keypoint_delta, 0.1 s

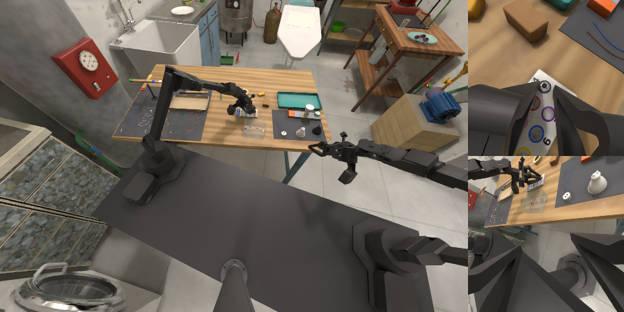R 324 511 350, -53 65 55, 85 43 31, 66. L 119 668 728, 56 81 18, 30 1 -96, 20. Camera 691, 0 85 52, 100 0 0

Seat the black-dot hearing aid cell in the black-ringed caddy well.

R500500500 L500497500500500505503500496
